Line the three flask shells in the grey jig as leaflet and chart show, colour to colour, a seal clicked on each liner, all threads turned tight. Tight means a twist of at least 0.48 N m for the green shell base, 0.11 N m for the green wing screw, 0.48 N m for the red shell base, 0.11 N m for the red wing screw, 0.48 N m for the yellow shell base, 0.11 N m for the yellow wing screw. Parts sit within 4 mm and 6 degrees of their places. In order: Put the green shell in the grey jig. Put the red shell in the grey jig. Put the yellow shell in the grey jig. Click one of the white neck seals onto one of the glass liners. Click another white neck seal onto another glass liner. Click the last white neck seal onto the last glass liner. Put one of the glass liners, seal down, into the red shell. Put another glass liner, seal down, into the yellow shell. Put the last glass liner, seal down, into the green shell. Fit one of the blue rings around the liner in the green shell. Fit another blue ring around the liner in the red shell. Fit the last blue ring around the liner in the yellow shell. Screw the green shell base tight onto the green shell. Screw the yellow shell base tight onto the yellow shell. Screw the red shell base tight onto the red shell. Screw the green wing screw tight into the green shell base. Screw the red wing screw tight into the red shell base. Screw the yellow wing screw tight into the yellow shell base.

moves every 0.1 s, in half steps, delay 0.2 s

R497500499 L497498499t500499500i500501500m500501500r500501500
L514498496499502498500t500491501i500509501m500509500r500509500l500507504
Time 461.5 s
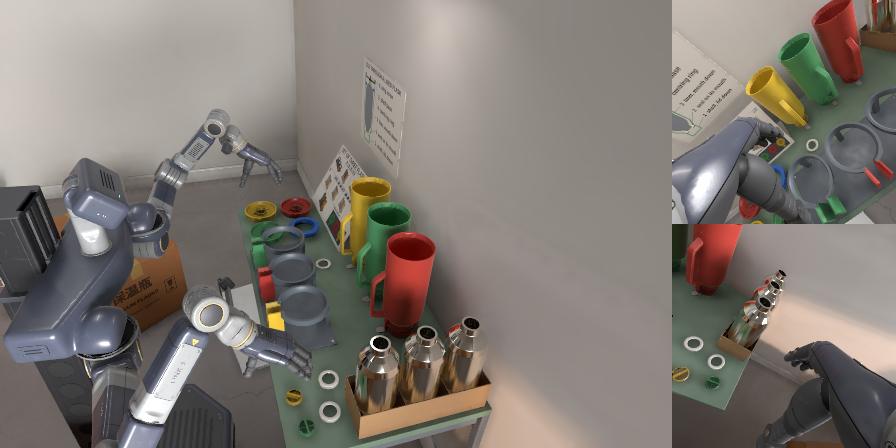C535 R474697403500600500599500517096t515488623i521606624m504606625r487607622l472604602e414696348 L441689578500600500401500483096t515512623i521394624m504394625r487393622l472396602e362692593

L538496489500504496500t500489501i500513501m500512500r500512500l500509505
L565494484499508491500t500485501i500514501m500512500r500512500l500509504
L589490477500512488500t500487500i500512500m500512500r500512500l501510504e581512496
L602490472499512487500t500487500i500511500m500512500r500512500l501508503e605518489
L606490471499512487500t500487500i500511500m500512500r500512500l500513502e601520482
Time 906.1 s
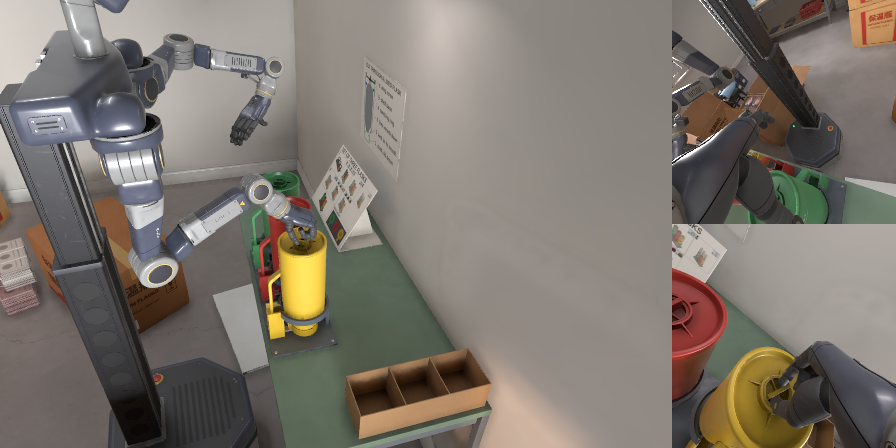C535 R479698514503600501596497528006t515531624i516562626m507543574r490540566l479539559e395677460 L429665617493600505551499586096t515536606i521370607m504369608r487369605l469375584e376599625

R497502499497618499500
R499502498497618499500
R501502497497618499500t500502500i500498500e538422626
R501500497498616501500t501511497i502489497m500500498r500500498l500500499
R502500499500612500500t502521493i504480493m500500497r500500497l501500497
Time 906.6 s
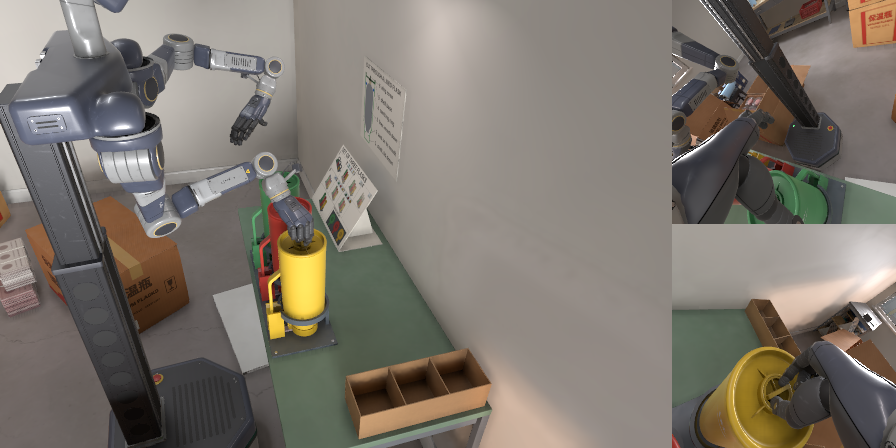C535 R479698514502600497570497429006t516531624i515562625m507543574r490540566l479539559e390664492 L429665617494600505551499586096t515536606i521370607m504369608r487369605l469375584e376599625

R502498496499588498500t501514495i502486495m500500498r500500498l501500498
R500494496500528500500t500499500i499502500m500500501r500500501l500500501
R498490497500466500500t500494501i498507501m500500502r500500502e474514488
R495484496500420500500m500500502r500500502e436542459
R495482496501394502500e427562429
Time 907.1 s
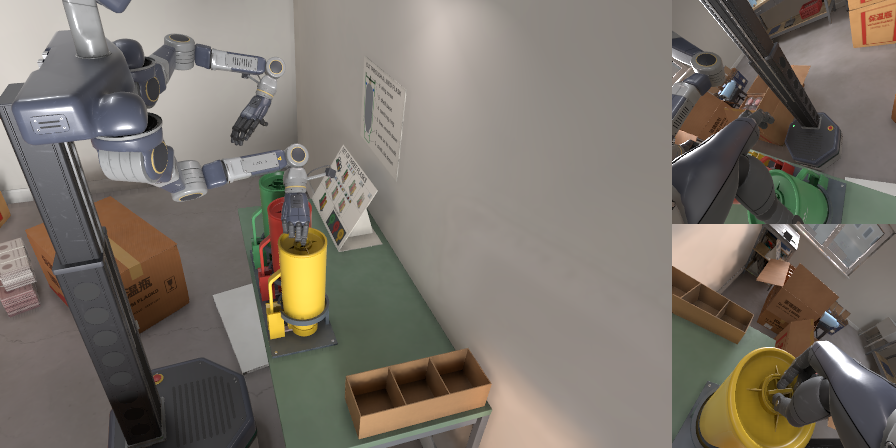C535 R479698515500600496514496401000t515536623i516557624m507543573r490540564l479539558e404650510 L429665617493600505551499586096t515536606i521370607m504369608r487369605l469375584e376599625

R498488497501384502500i500502501e439570406
R501492497502384499500t500499501e459568392
R500496496502384499500i500501501e483564382
R500498496500384500500
R500500496500386500500t500499500
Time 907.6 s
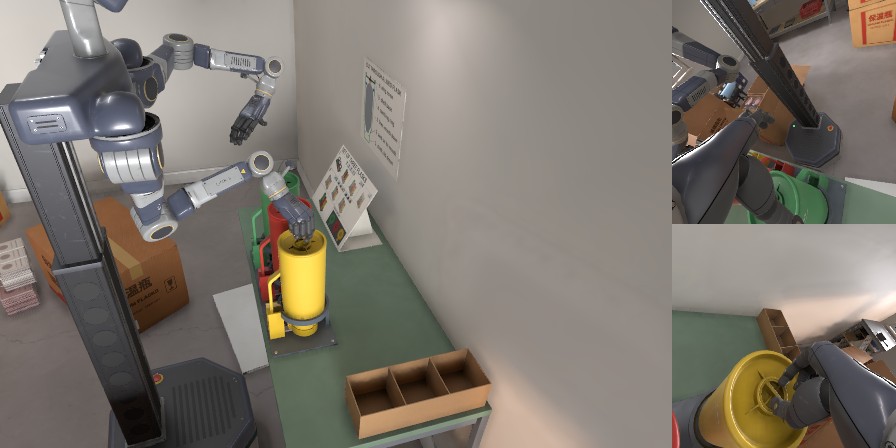C535 R479695515503600499591496460007t515531624i516563625m507543574r490540566l478539559e388665490 L429665617494600505551499586096t515536606i521370607m504369608r487369605l469375584e376598625

R498500497501390502500
R498500497501398502500
R498502497501406502500
R498502497502410503500t500503499i500496499
R498502497502412503500t501509498i501491498m500500498r500501499l501500499e533486576
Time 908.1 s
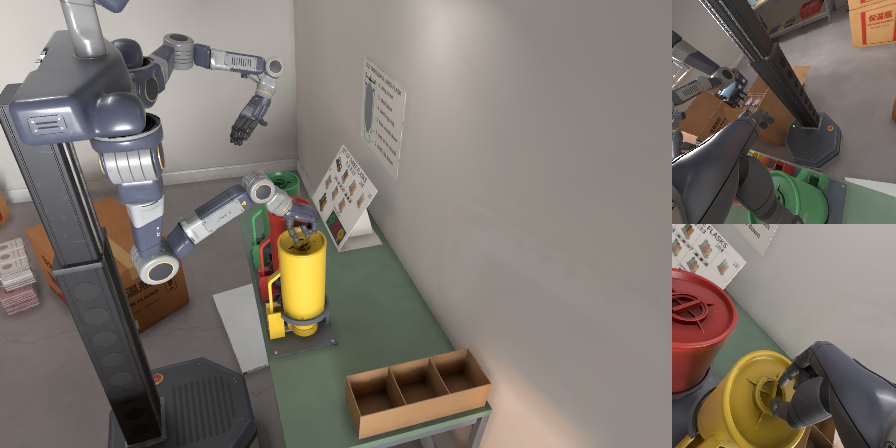C535 R479695514503600501582497557009t515530624i516563626m507543574r490540566l478539559e395676463 L429665617494600505551499586096t515536606i521370607m504369608r487369605l469375584e376599625

R499500498503410501500t500503499i500496499m499500500r500501500l501500500
R499500498503400501500t501507498i501493498m500500498r500500498l501500499
R502500496503392501500t499496501i499505501m500500501r500500501l500500501
R504500495502408499500e586468547
R501502495500436500500
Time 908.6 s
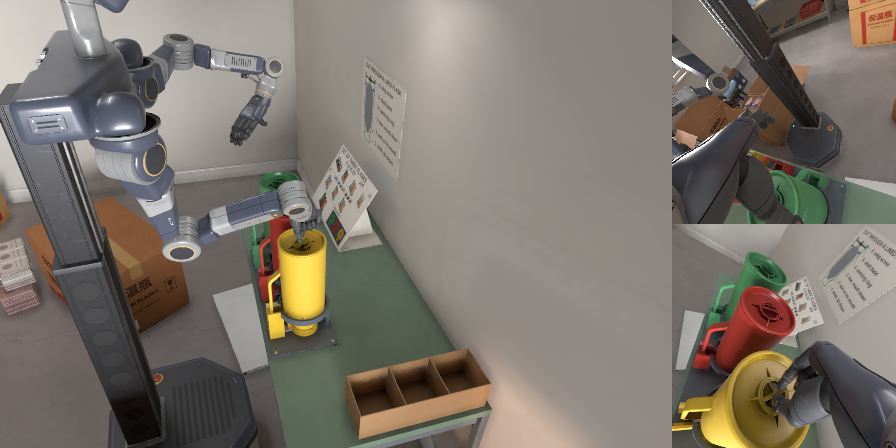C535 R479695515500600504507496600000t516536623i516555624m506543573r490540565l479539559e407672479 L429665617494600505551499586096t515536606i521370607m504369608r487369605l469375584e376599625

R498504497500466500500t500498501
hold
hold
hold
R496508498500508500500
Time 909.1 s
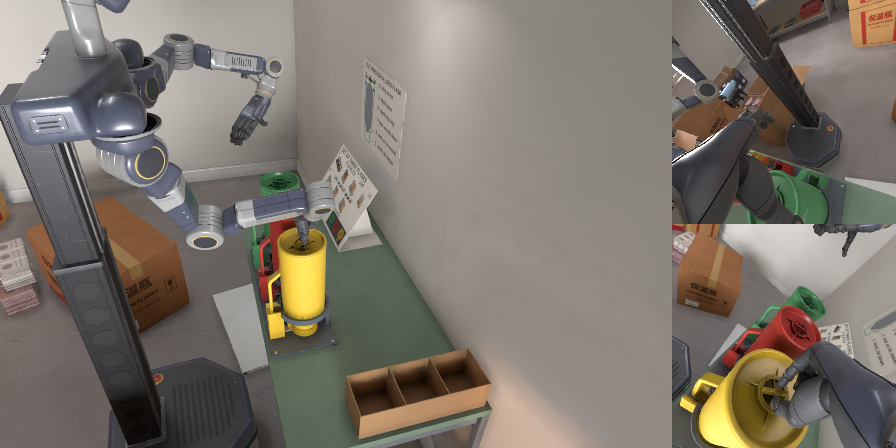C535 R479696514499600504466496594006t515531624i515561625m506544574r490540566l479539560e421668485 L429665617494600505551499586096t515536606i521370607m504369608r487369605l469375584e376599625

R497516499500520500500
R497514499500552500500
R496506498500582500500e424526466
R495502496500594500500
R497502495500596500500
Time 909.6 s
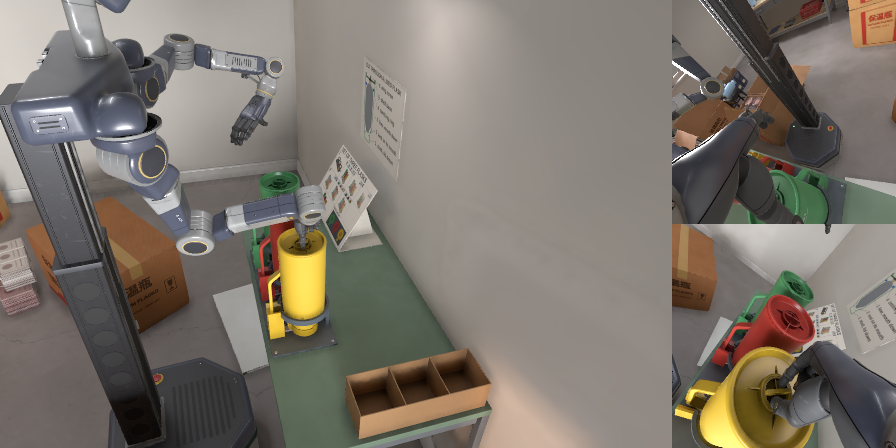C535 R479698515499600504494496600006t514532624i515561625m506544574r490540566l479539560e415670482 L429665617493600505551499586096t515536606i521370607m504369608r487369605l469375584e376599625

R499502494500592500500
R500502496500588500500e461514416
R499502498499586498500t502499500
R500500500501586497500
R500500500501588497500
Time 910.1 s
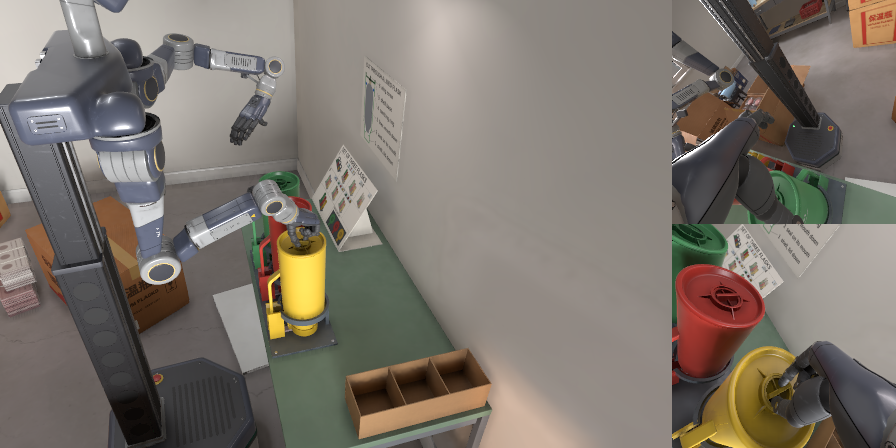C535 R479698514501600502572497570005t514533624i515562625m506544574r490540566l479539560e397676463 L429665617494600505551499586096t515536606i521370607m504369608r487369605l469375584e376599625

R499500498499592498500
R497502499500604500500
R497502499500614500500e472464629
R497502499498618501500
R499500498497618499500t501499501
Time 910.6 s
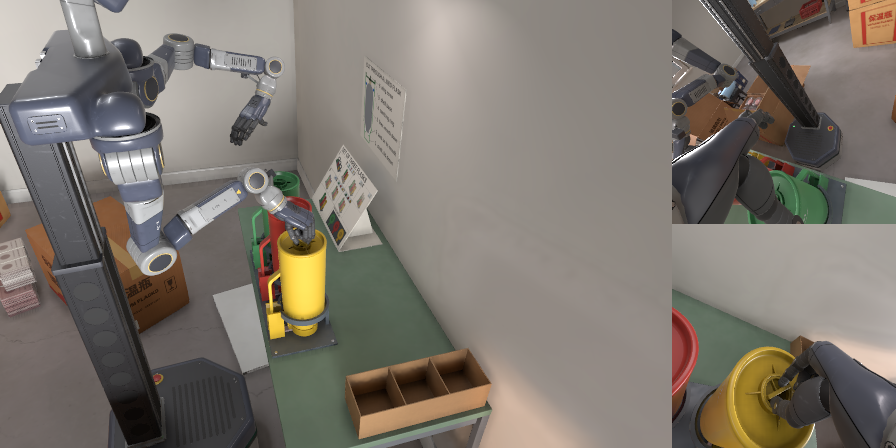C535 R479699514503600500599497487006t515532624i515562625m506544574r490540566l479539560e392674469 L429665617494600505551499586096t515536606i521370607m504369608r487369605l469375584e376599625

R501500497497618499500e534420631
R501500497498616501500t500499501
R501502497500608500500e575418595
R501500497500588500500t500497500i499502500
R499496498500530500500i500502500
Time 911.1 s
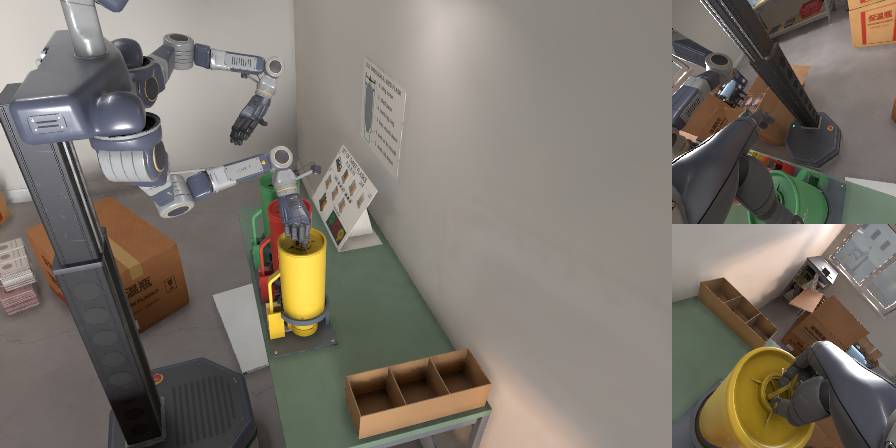C535 R479699515501600496534496406006t515532625i515562625m506544574r490540566l479539560e397657503 L429665617494600505551499586096t515536606i521370607m504369608r487369605l469375584e376598625

R500492496500470500500
R497488495501424502500t501498500
R495484496501396502500t501499500
R496486498500384500500t500501500e439566409
R499490498500384500500
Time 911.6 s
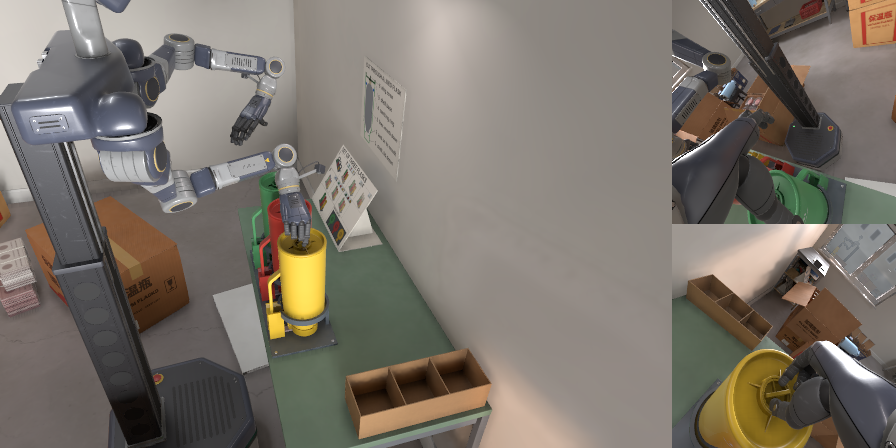C535 R479697514501600497546496411010t515529625i515563625m506544574r490540566l479539560e398655505 L429665617493600505551499586096t515536606i521370607m504369608r487369605l469375584e376598625

R501496497500384500500
R500500496500384500500
R500500496501386502500
R500498496503390501500
R498498497503400501500
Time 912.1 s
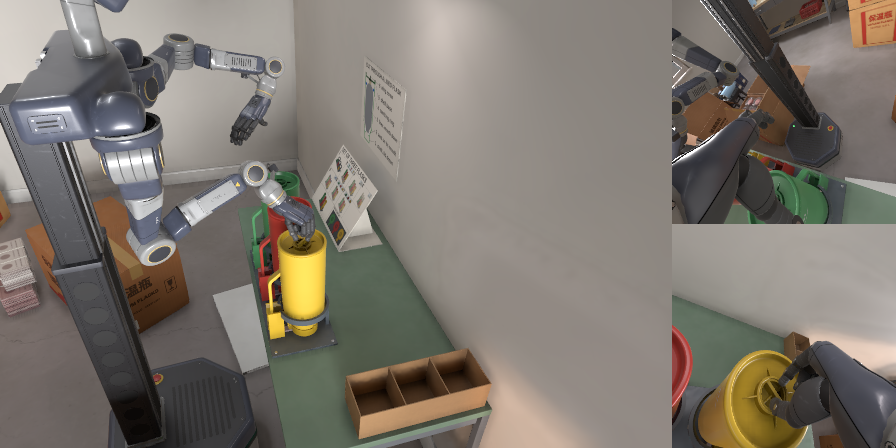C535 R479695515504600499600496501009t515530625i516563625m506544574r490540566l479539560e390672475 L429665617493600505551499586096t515536606i521370607m504369608r487369605l469375584e376599625

R497502495501410502500
R498502497501414502500t500503500i500499500e515496545
R498502497501412502500t501509498i501492498m500500499r500500499l500500499
R499502498501410502500t500503499i500498499m499500500r499500500l501500500
R501500497503402501500t500499500i500500501r499500500l501500500
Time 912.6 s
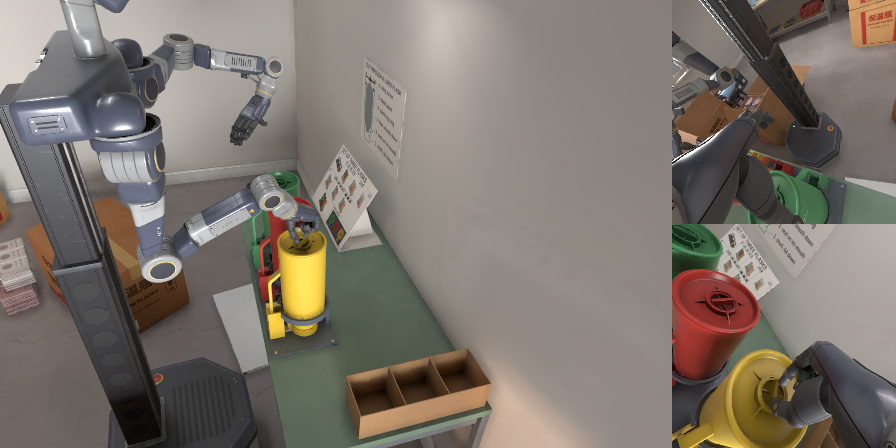C535 R479695514502600502562497579007t515531625i516563625m506544574r490540566l479539560e397676465 L429665617494600505551499586096t515536606i521370607m504369608r487369605l469375584e376599625

R502498496503392501500t499496501m500500501r500500501e595464578
R502500496502404499500
R500504496500430500500
R497504495500460500500
R498500497500484500500
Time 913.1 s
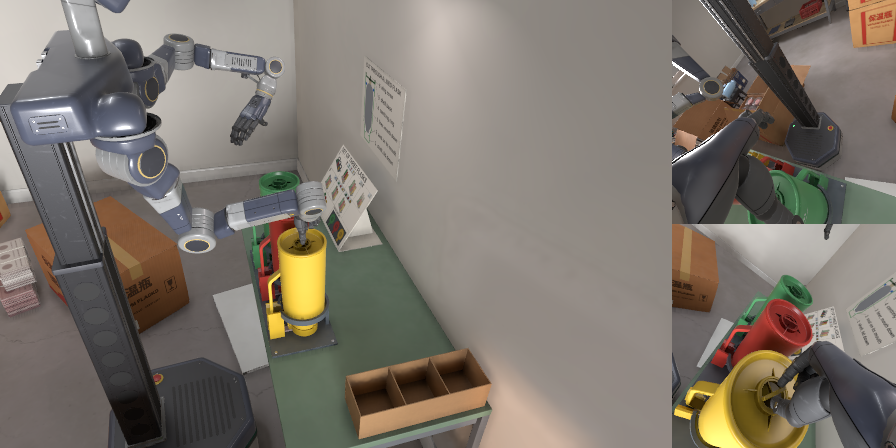C535 R479696515499600504478496597006t515532624i516562626m506543574r490540566l479539560e416669483 L429665617493600505551499586096t515536606i521370607m504369608r487369605l469375584e376599625

hold
hold
R499508498500504500500
R501516497500512500500
R499514498500546500500
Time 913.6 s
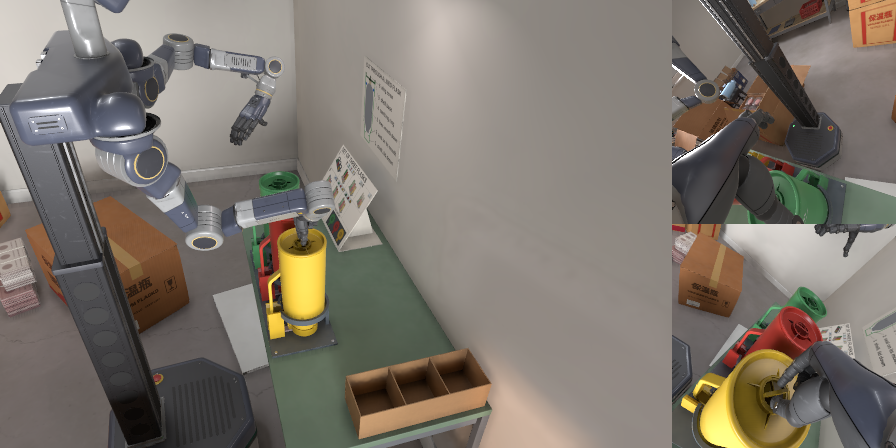C535 R479696514499600504466496594006t515532624i516561626m506543574r490540566l479539560e421668484 L429665617494600505551499586096t515536606i521370607m504369608r487369605l469375584e376599625

R496508498500584500500e422526470
R495502496500600500500
R495502496500600500500i499500499
R497502495500596500500
R500502496500590500500
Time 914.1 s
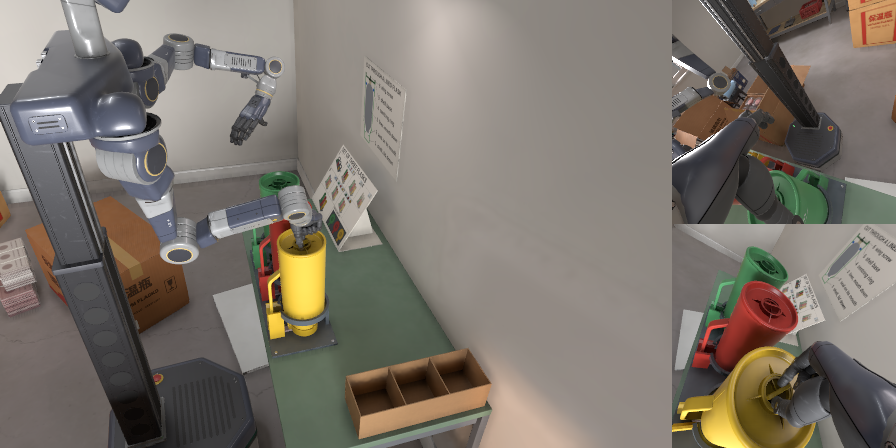C535 R479699515500600503528497596005t514532624i516562626m506543574r490540566l479539560e406673477 L429665617494600505551499586096t515536606i521370607m504369608r487369605l469375584e376599625

R503502498499584498500t502499500
R502500499501584497500e488502465
R499500498501586497500
R497500499499590498500
R497500499500602500500
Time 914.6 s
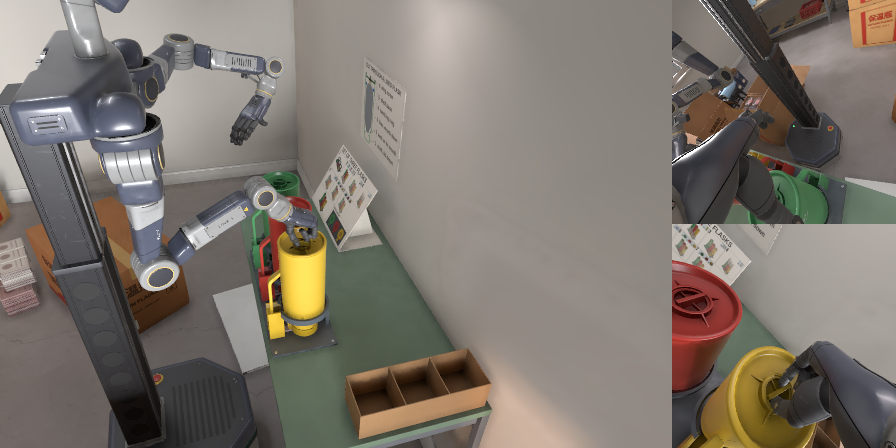C535 R479699514503600502589497545006t515532624i515562625m506544575r490540566l479539560e396677458 L429665617493600505551499586096t515536606i521370607m504369608r487369605l469375584e376599625

R497502499500612500500
R499502498498618501500
R499500498498618501500
R500500500497618499500
R502500499497618499500
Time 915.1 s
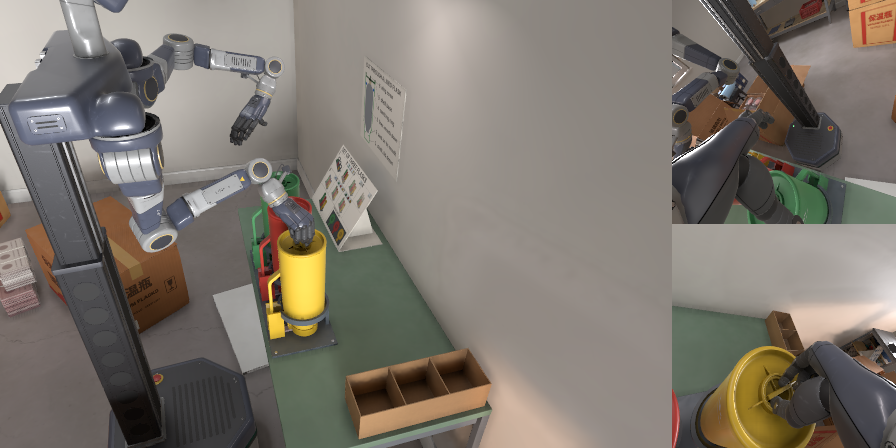C535 R479699514502600499585497448006t515532624i515562625m506544575r490540566l479539560e389669484 L429665617494600505551499586096t515536606i521370607m504369608r487369605l469375584e376599625

R501500497498612501500e580420595
R501498497500592500500t501500500
R501494497500534500500
R500492496500472500500t500499500i500501500
R495488496501424502500
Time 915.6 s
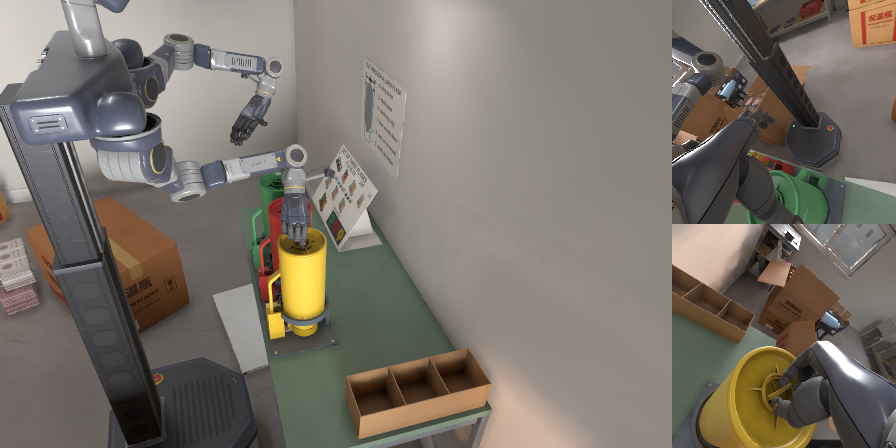C535 R479699515500600496508496400006t515531624i515562625m506544575r490540566l479539560e404650510 L429665617493600505551499586096t515536606i521370607m504369608r487369605l469375584e376599625

R495484496503396501500e429560431
R496486498502384499500e437566410
R498492497500384500500
R501496497500384500500
R502498496500384500500
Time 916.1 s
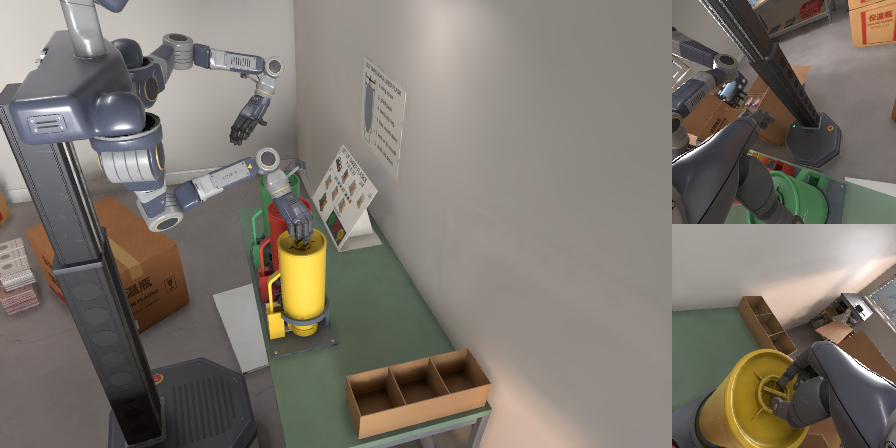C535 R479696515503600498579497439007t515531624i515562625m506544575r490540566l479539560e391662496 L428665617494600505550499586096t515536606i521370607m504369608r487369605l469375584e376598625

R500498496502386499500i499501500
R498498497503390501500
R498500497501400502500i500501500
R498502497501410502500
R498502497501412502500t500501500i500499500e515494540
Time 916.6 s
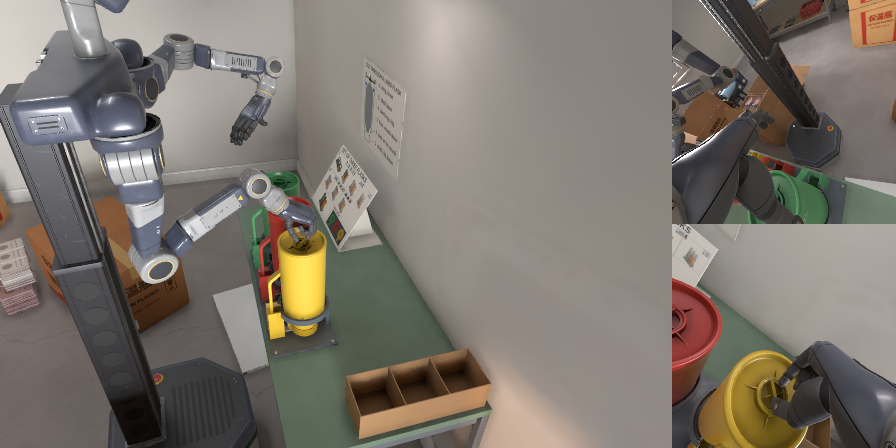C535 R479695515504600501592496540008t515531624i515563625m506544575r490540566l479539560e394676463 L429665617493600505551499586096t515536606i521370607m504369608r487369605l469375584e376599625

R498502497501412502500t501509498i501492498m500500498r500500498l500500499
R499502498503410501500t500502500i500498500m500500499r500500499l499500500
R501500497503402501500t500499501i500502501
R502498496503392501500i499504501m500500501r500500501l500500501e597464580
R502500496502404499500
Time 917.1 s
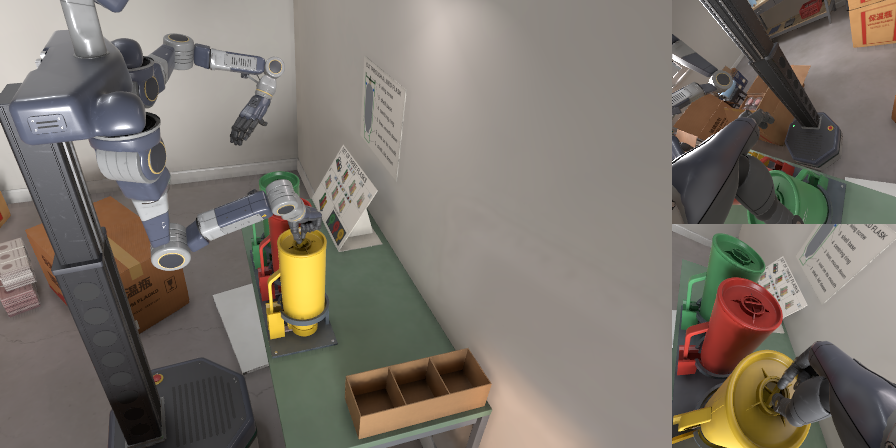C535 R479696515501600503531496595001t515535623i516559624m506544573r490540565l478539559e402674473 L429665617494600505551499586096t515536606i521370607m504369608r487369605l469375584e376599625

R500502496500430500500
R497504495500460500500
hold
R498500497500498500500
hold
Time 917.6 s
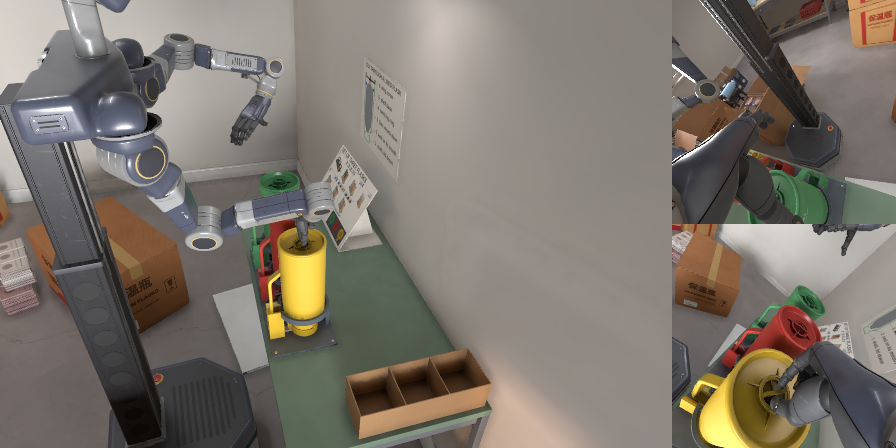C535 R479696514498600504467495594006t515532625i515562625m506544574r490540566l479539560e420668484 L429665617493600505551499586096t515536606i521370607m504369608r487369605l469375584e376598625

hold
R500506500500504500500
R501514497500510500500
R500514496500530500500
R499506494500556500500e449518484
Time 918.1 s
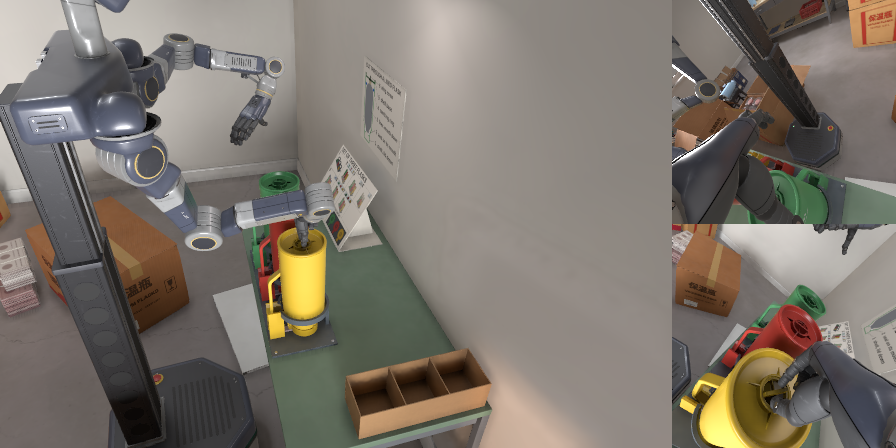C535 R479698515498600504469496595006t515532625i515562625m506544574r490540566l479539560e420668484 L429665617493600505551499586096t515536606i521370607m504369608r487369605l469375584e376598625

R499502491499576498500
R500500488499586498500
R502500487500588500500e431524434
R503500486500588500500t501499499
R504500488500588500500
